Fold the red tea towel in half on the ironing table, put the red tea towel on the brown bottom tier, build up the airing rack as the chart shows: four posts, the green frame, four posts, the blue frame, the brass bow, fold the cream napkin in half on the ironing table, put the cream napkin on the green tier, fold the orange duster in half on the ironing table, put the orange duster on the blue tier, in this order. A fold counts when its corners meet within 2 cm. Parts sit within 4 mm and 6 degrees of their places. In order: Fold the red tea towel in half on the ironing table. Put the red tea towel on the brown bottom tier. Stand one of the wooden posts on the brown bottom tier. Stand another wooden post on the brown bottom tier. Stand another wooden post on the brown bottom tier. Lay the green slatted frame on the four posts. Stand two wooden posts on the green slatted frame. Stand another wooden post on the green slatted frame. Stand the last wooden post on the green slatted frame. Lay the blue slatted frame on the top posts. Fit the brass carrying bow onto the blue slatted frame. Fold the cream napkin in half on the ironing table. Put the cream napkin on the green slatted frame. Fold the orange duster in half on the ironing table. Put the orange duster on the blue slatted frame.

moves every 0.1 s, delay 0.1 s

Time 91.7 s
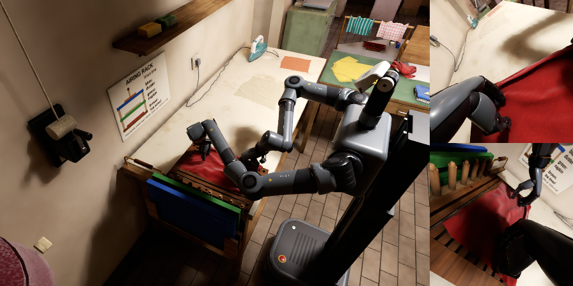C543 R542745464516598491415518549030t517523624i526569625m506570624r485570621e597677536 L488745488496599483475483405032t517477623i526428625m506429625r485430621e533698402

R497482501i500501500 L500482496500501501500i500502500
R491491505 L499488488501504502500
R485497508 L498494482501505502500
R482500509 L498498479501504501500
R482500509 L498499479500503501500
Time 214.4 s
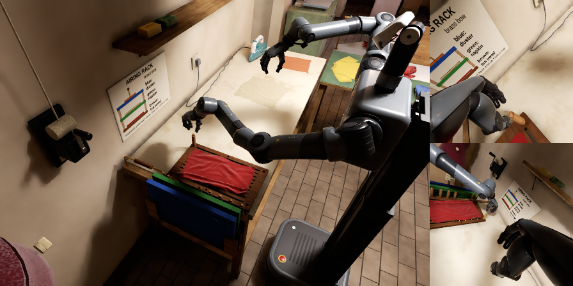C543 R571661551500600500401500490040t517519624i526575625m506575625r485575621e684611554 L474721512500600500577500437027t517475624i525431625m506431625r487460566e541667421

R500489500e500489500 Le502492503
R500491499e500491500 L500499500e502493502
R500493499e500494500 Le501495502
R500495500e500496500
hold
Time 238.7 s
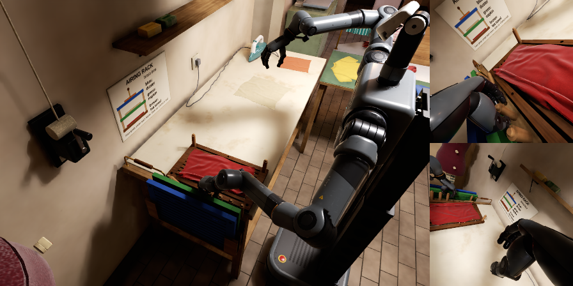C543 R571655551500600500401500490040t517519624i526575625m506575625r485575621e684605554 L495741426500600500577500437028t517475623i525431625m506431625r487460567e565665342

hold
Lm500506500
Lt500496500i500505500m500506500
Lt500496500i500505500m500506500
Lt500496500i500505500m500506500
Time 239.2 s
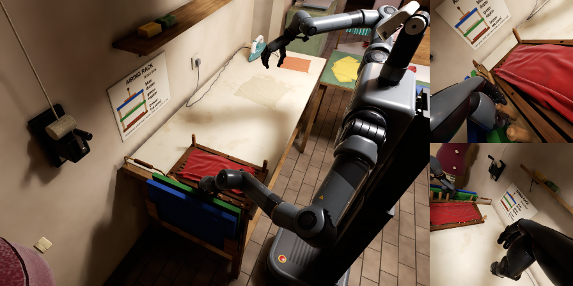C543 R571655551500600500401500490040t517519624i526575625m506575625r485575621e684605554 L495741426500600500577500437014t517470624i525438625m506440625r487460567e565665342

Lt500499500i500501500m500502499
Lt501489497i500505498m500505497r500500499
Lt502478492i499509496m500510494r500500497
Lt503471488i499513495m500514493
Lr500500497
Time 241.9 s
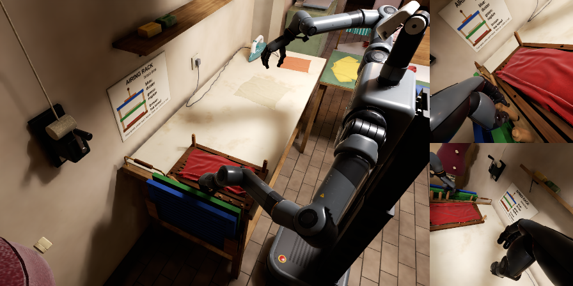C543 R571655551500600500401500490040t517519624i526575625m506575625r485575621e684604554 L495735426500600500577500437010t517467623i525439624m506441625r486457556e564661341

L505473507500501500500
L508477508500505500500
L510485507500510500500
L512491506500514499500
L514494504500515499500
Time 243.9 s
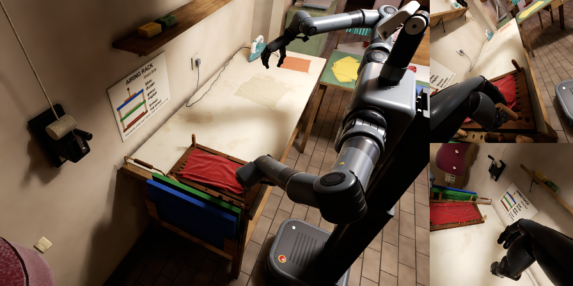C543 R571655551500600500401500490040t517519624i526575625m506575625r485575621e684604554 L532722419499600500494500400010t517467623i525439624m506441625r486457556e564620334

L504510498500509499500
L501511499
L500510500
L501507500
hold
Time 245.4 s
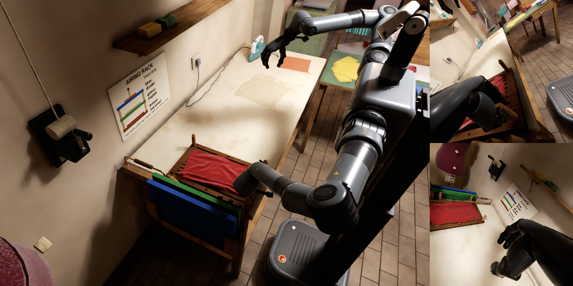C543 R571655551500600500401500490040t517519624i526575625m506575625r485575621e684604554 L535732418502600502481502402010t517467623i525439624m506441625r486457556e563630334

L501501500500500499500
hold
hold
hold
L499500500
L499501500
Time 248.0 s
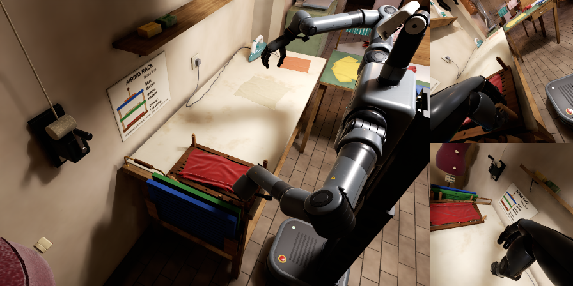C543 R571655551500600500401500490040t517519624i526575625m506575625r485575621e684604554 L535736418502600502481502402010t517467623i525440624m506441625r486457556e563635334

hold
hold
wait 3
Lt503479492i499513495m500511495
L500500499t501492498i500505499m500504499
Lt500501500i500499500m500499500
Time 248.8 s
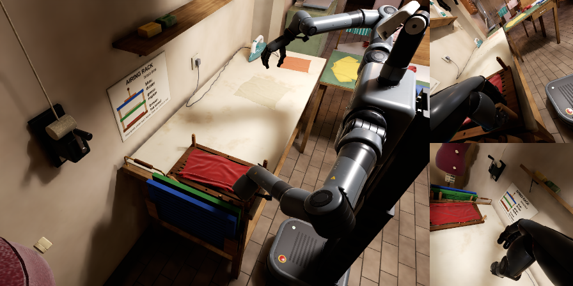C543 R571655551500600500401500490040t517519624i526575625m506575625r485575621e684604554 L535736418502600502481502402010t517467623i525439624m506441625r486457556e563635334

Lt500501500i500499500
Lt500501500i500498500m500498500
Lt500502500i500498500m500498500
Lt500504500i500495500m500494500r500501501
Lt500507500i501493500m500491499r500501505
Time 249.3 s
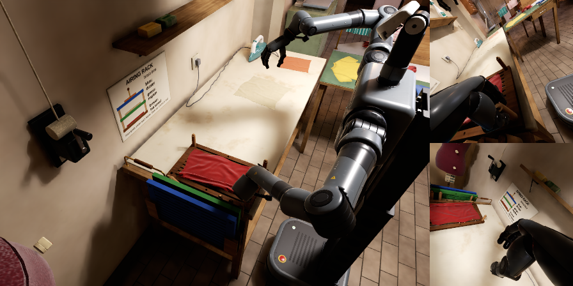C543 R571655551500600500401500490040t517519624i526575625m506575625r485575621e684604554 L535736418502600502481502402016t517470623i525436625m506438625r486457556e563634334

Lt500505500i500496500m500494500
Lt500502500m500497500r500501505
Lr500501505
Lr500501505
Lr500501504
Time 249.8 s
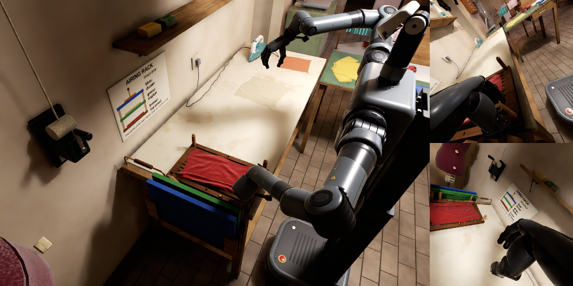C543 R571655551500600500401500490040t517519624i526575625m506575625r485575621e684604554 L535736418502600502481502402027t517475623i525432625m506431625r487459563e563634334

hold
hold
L500492500
L500483501
L500475501
L498471501
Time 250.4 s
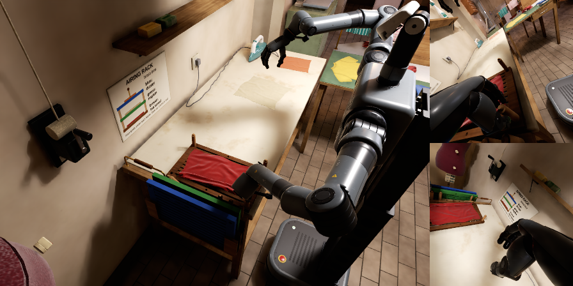C543 R571655551500600500401500490040t517519624i526575625m506575625r485575621e684604554 L535732418502600502481502402027t517475623i525432625m506431625r487460566e563631334

L494473504500498501500
L489479507501496501500
L484488508501491502500
L481496509501487503500
L480500511501486504500
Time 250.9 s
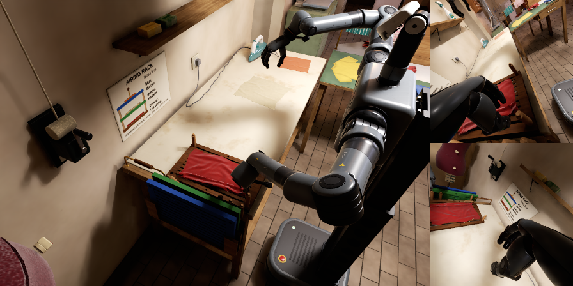C543 R571655551500600500401500490040t517519624i526575625m506575625r485575621e684604554 L529720421499600502491502400027t517475623i525432625m506431625r487460566e563622334

L478500513501486504500
L477500515502485504500
L476500516502485505500
L475500515502485505500
L473500515502485504500
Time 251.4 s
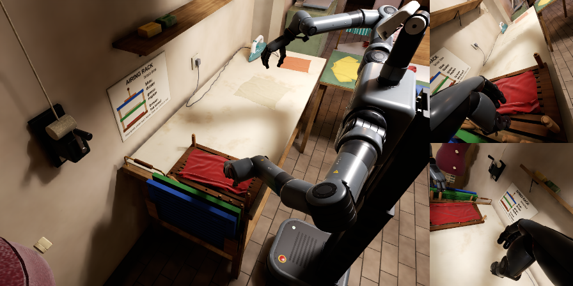C543 R571655551500600500401500490040t517519624i526575625m506575625r485575621e684604554 L516720429491600504518505402027t517475623i525432625m506431625r487460566e562633334

L473501515501485504500
L473501516501485505500
L473502516501486506500
L473502515500487508500
L473504515500488510500
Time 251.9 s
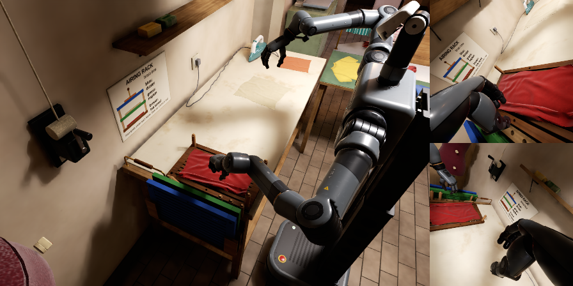C543 R571655551500600500401500490040t517519624i526575625m506575625r485575621e684604554 L503720437484599503541509409027t517475623i525432625m506431625r487460566e562651338

L473507514499488511500
L473510514499489511500
L473512513499490511500
L473513513499490510500
L473514513499490510500
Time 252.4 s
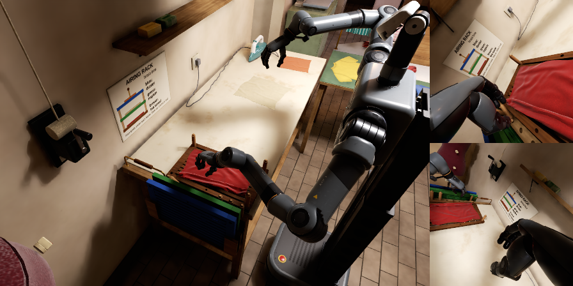C543 R571655551500600500401500490040t517519624i526575625m506575625r485575621e684604554 L487723445466594497557518420027t517475623i525432625m506431625r487460566e563673350

L474515512498490510500
L475516512498490510500
L477515511499492509500
L480513509499493507500
L485509507499495506500
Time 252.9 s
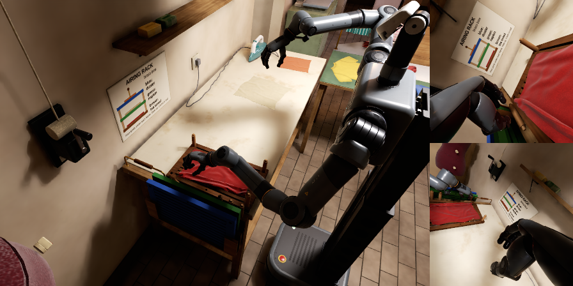C543 R571655551500600500401500490040t517519624i526575625m506575625r485575621e684604554 L472731451452587488567527431027t517475623i525432625m506431625r487460566e564687368

L490506505500496504500
L495503502500498502500
L499501500
hold
hold
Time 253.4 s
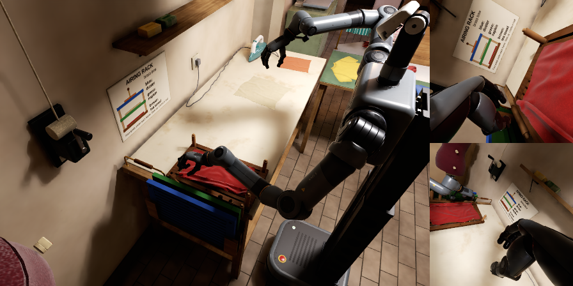C543 R571655551500600500401500490040t517519624i526575625m506575625r485575621e684604554 L467733453448584484569531435027t517475623i525432625m506431625r487460566e564690375

Li500499500
Lt500504501i501494501m500504498
Lt500516502i502482502m500516486
Lt500527501i503471501m500524469
Lt501531498i503471498m500519459
Lt500524497i502481497m500509466
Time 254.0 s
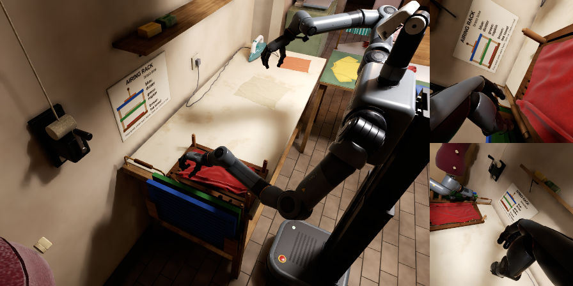C543 R571655551500600500401500490040t517519624i526575625m506575625r485575621e684604554 L467733453448584484569531435048t517494625i528408627m506452603r487460566e564690375

Lt500514497m500502483
Lm500501494
Lm500500497
Li500499500
L500500500499499501500
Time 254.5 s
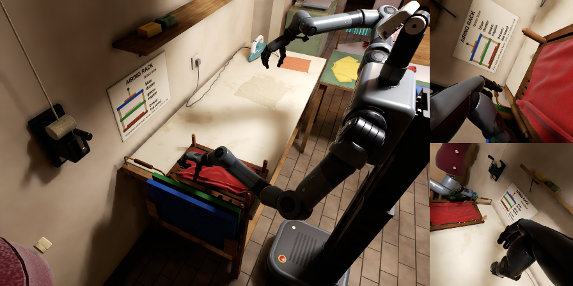C543 R571655551500600500401500490040t517519624i526575625m506575625r485575621e684604554 L467734453448584484569531435071t517513622i529395624m506456576r487460566e564690375

L499500500
L499501500498499501500
L498501500498498501500
L498502500498497502500
L497502499497497502500
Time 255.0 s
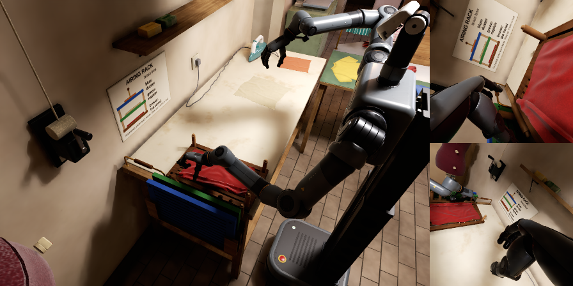C543 R571655551500600500401500490040t517519624i526575625m506575625r485575621e684604554 L466734453447582480571530436071t517513622i529396624m506456575r487460566e565690378

L497502499497498501500
L497502499498498501500
L497504499498497502500
L497504500497498502500
L497504500497498501500
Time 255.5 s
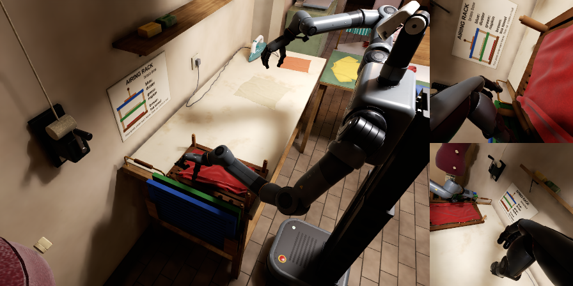C543 R571655551500600500401500490040t517519624i526575625m506575625r485575621e684604554 L465736453445580474573530438071t517513622i529396624m506456575r487460566e564691380

L497504499497498502500
L497504499498498502500
L497504500498498501500
L497504499498497501500
L497505499498498502500
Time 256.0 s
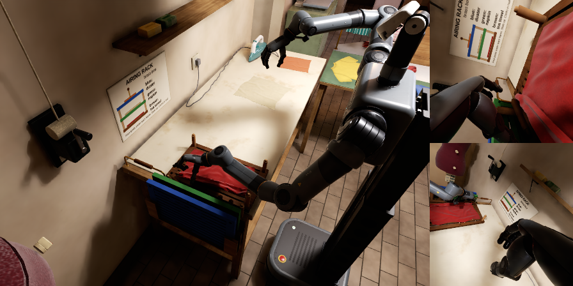C543 R571655551500600500401500490040t517519624i526575625m506575625r485575621e684604554 L463738452445577467575529440071t517513622i529396624m506456575r487460566e563691385

L497505499498498502500
L497504499498498501500
L497504500498498501500
L497505499498499501500
L497505499
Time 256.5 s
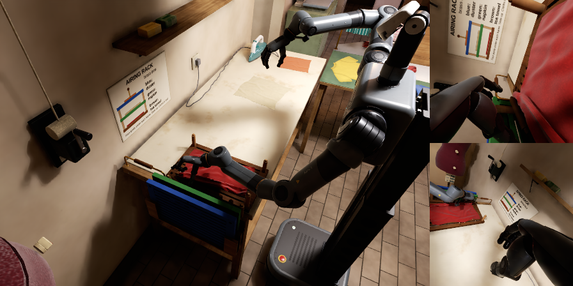C543 R571655551500600500401500490040t517519624i526575625m506575625r485575621e684604554 L461740452444574463576528441071t517513622i529396624m506456575r487460566e563691388

L497504499499499500500
L497504499
L497504499
L497505499
L497505499
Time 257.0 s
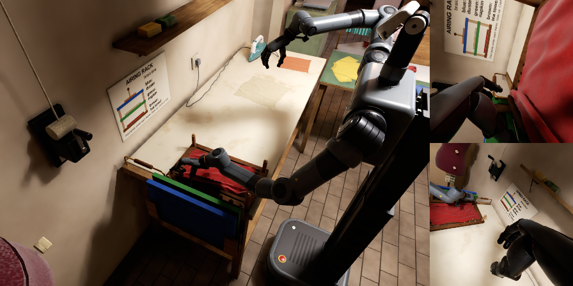C543 R571655551500600500401500490040t517519624i526575625m506575625r485575621e684604554 L459743451444573461576528442071t517513622i529396624m506456575r487460566e562691390

L498505499
L498504499
L497504499
L497504499
L498503499
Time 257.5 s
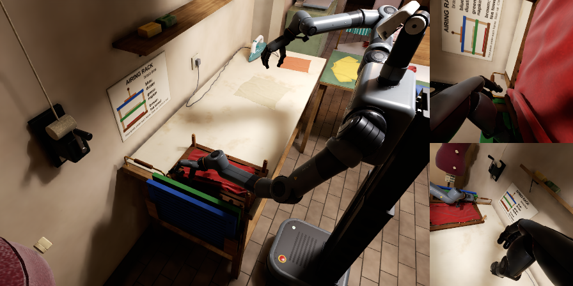C543 R571655551500600500401500490040t517519624i526575625m506575625r485575621e684604554 L458746451444573461576528442071t517513622i529396624m506456575r487460566e561690392

L499502499
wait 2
L500500500
L499501500
hold
L500501499
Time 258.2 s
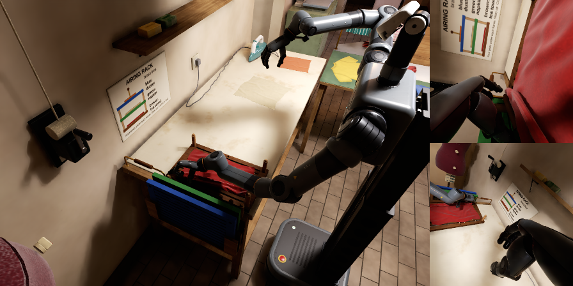C543 R571655551500600500401500490040t517519624i526575625m506575625r485575621e684604554 L457746450444573461576528442071t517513622i529396624m506456575r487460566e561690392

L500502499
L499502499
hold
L499501500
L499501500501500501500
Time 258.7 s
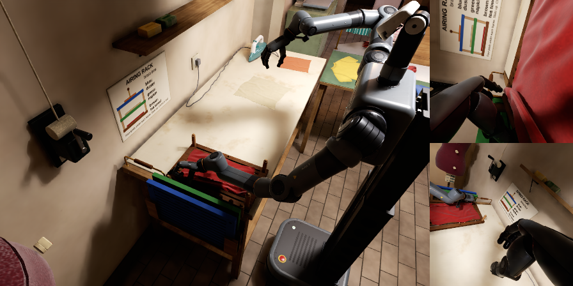C543 R571655551500600500401500490040t517519624i526575625m506575625r485575621e684604554 L457747450444573461576528442071t517513622i529396624m506456575r487460566e561690392

L499501500
L500502499500500500500
L500501500
L499501500
L499501500
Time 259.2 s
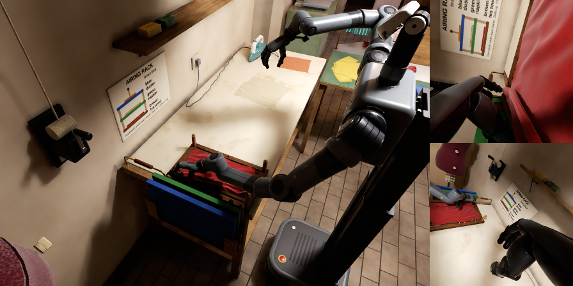C543 R571655551500600500401500490040t517519624i526575625m506575625r485575621e684604554 L456748450444573462576528442071t517513622i529396624m506456575r487460566e560690393

L499501500
L499501500
hold
L500501500
L499501500
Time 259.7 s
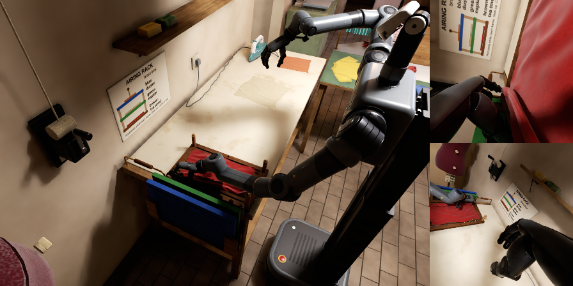C543 R571655551500600500401500490040t517519624i526575625m506575625r485575621e684604554 L456749450444573462576528442071t517513622i529396624m506456575r487460566e560690393

L499501500500501501500
L499501500
L500502499
L500501499
L499502499
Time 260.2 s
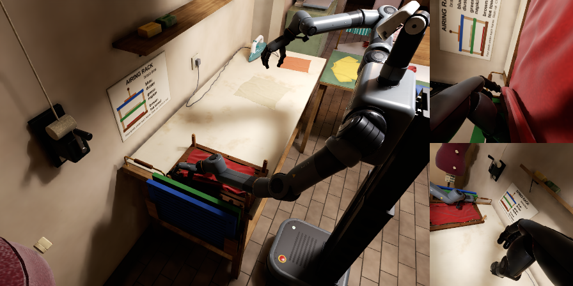C543 R571655551500600500401500490040t517519624i526575625m506575625r485575621e684604554 L455749450443573462575529441071t517513622i529396624m506456575r487460566e560690394

hold
hold
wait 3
L500500500501500500500
hold
L500501500
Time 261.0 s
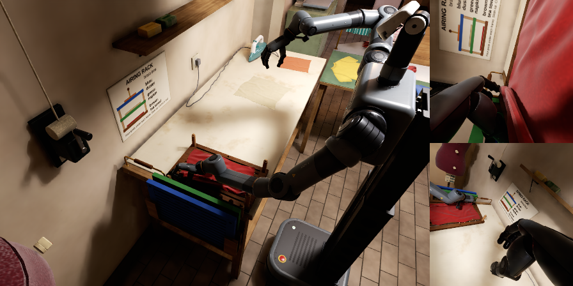C543 R571655551500600500401500490040t517519624i526575625m506575625r485575621e684604554 L455750450443573463576529441071t517513622i529396624m506456575r487460566e560689394

L500501500500500501500
L500500500500500500500
Lt501500500
hold
hold
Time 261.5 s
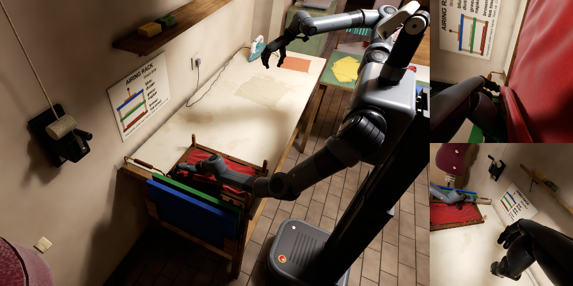C543 R571655551500600500401500490040t517519624i526575625m506575625r485575621e684604554 L455750450443573463576529441071t516513622i529396624m506456575r487460566e560689394

hold
hold
L500500500500500501500t501495502i500502501
Lt500490502i499507501
Lt500485502i499512501
Li499512500
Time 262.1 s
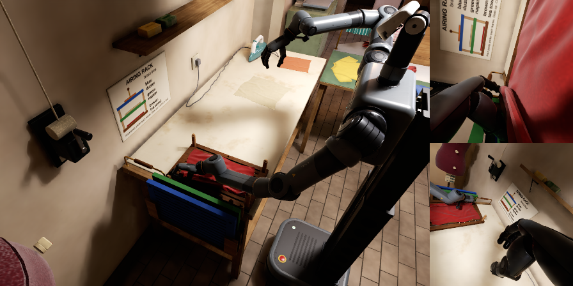C543 R571655551500600500401500490040t517519624i526575625m506575625r485575621e684604554 L455750450442573463575530441062t516507623i528401625m506456575r487460566e560689394

Lt501499501i500501501
Lt502496502i499505502m500500497r500500498
Lt502492502i499510503r500500497
Lm500500497
Lt502490502i499511501m500500497r500500497
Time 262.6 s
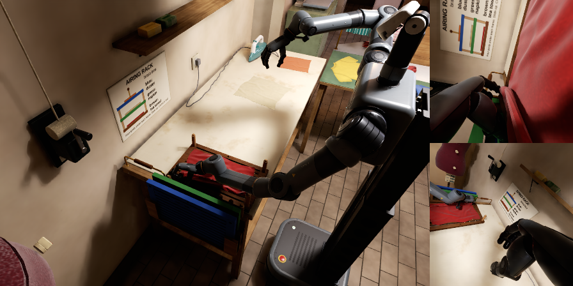C543 R571655551500600500401500490040t517519624i526575625m506575625r485575621e684604554 L455750450442573463575530441062t516507624i528402626m506456573r487460564e560689394

Lm500500497r500500497
Lm500500497
Li499510502m500500497r500500497
hold
Lm500500497r500499497
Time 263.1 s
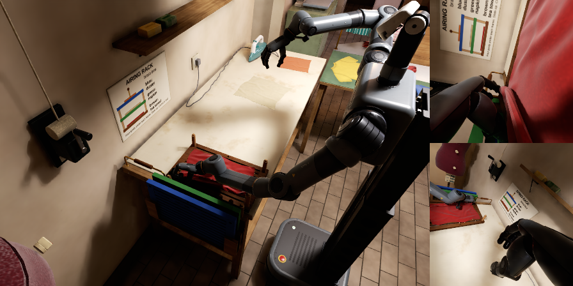C543 R571655551500600500401500490040t517519624i526575625m506575625r485575621e684604554 L455750450442573463575530441061t516506624i528402625m506456568r487460560e560689394

hold
Lm500500497r500499498
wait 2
Lm500499499r500499499
L501498500
L502497500
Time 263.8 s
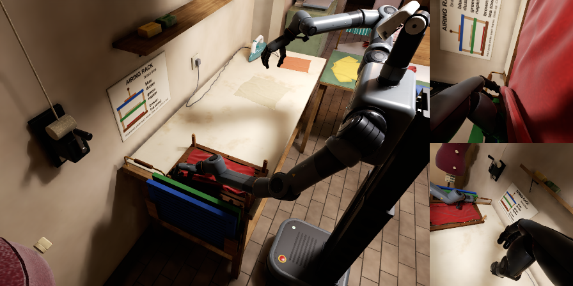C543 R571655551500600500401500490040t517519624i526575625m506575625r485575621e684604554 L455750450442573463575530441061t516506624i528402626m506455564r486458556e560690394

L501496500
L501495501
L502496501
L502497500t501493502
L501497500i500507500
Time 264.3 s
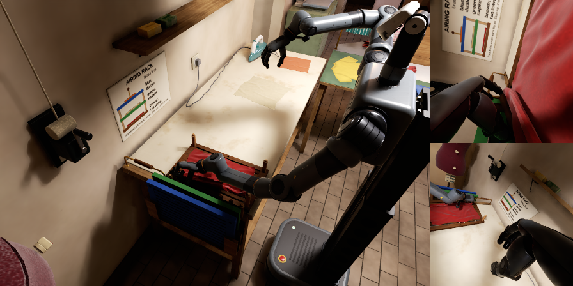C543 R571655551500600500401500490040t517519624i526575625m506575625r485575621e684604554 L456748450442573463575530441055t516502625i528406626m506455564r486457556e560690393

L501497500
L501497500
L501497500t502495500i500505500
L501497500
L501497500i500504500
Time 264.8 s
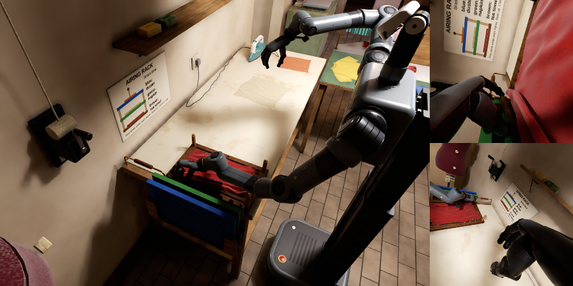C543 R571655551500600500401500490040t517519624i526575625m506575625r485575621e684604554 L457745451442573463575530441045t517495626i527412626m506455564r486457556e561690392

L502496500t501497499i500504500
L502496501i500504500
Lt500497500i500503500
Lt500508499i501494499m500501505r500501505
Lt499507499i500494499m500501511r500502510
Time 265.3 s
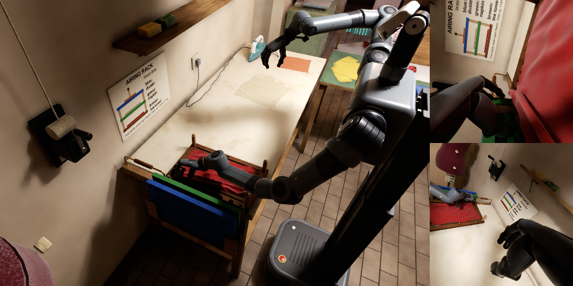C543 R571655551500600500401500490040t517519624i526575625m506575625r485575621e684604554 L457744451442573463575530442041t517493625i527416626m506455565r487458557e561690391

Lt499501499i500499499m500501509
Lt500493500i500507500m500500502r500500502
Lt500491500i499509500m500500497r500499497
L500496499501500499500t500499501i500500501m500500498r500500498
L499492498501501498500t500513500i502485501m500500502r500501502
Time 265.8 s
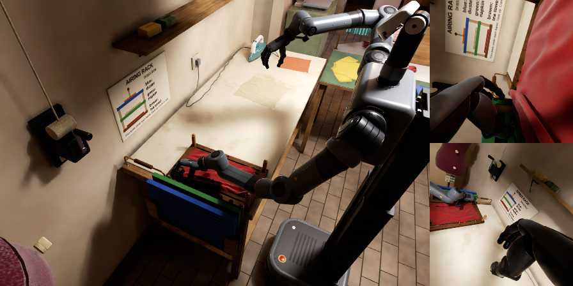C543 R571655551500600500401500490040t517519624i526575625m506575625r485575621e684604554 L457744451442573463575530442036t517490624i527419625m506456571r487459563e561690391

L497489496502502496500t500522498i502480500m500500504r500501504
L497487495502502495500t501519497i502483498m500500504
L497487495503501494500t500510497i501491497r500500502
L498488496504501493500
L498489495504501493500
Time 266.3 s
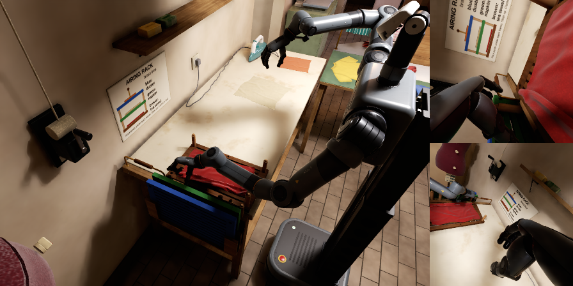C543 R571655551500600500401500490040t517519624i526575625m506575625r485575621e684604554 L456738449448579468576526441069t517512622i529397624m506456575r487460566e561690387

L499490495504501493500t500501500
L499491496504500493500i500499500
L499492496504500493500
L499493497504500493500
L499493496504500493500
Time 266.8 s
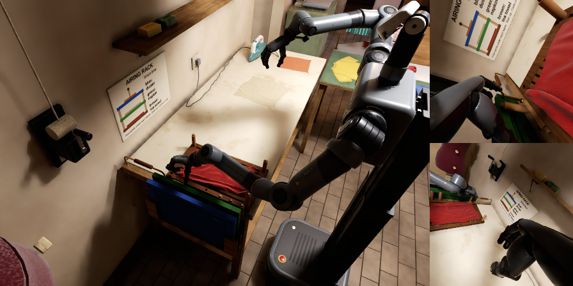C543 R571655551500600500401500490040t517519624i526575625m506575625r485575621e684604554 L456733447459588475578520441072t517513622i529394624m506456575r487460567e558687382

L499494497504501493500
L499495497504501493500
L499496497503500493500
L500497498503500494500
L500498499503501496500
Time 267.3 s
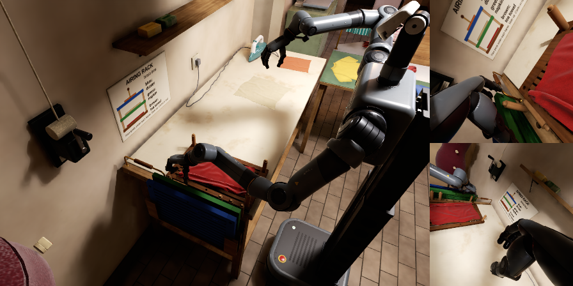C543 R571655551500600500401500490040t517519624i526575625m506575625r485575621e684604554 L456731446471594481580513442071t517513622i529394624m506456575r487460567e556684380

hold
L500499500501500499500
hold
L500500500
hold
L501500500499500500500
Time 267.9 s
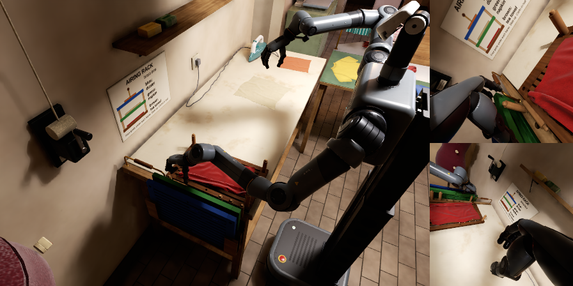C543 R571655551500600500401500490040t517519624i526575625m506575625r485575621e684604554 L456731445474595484580512441071t517513622i529394624m506456575r487460567e555683379

L502500503498499500500
L503500506497497501500
L505501508496496502500
L506501510495496502500
L505501510495495502500
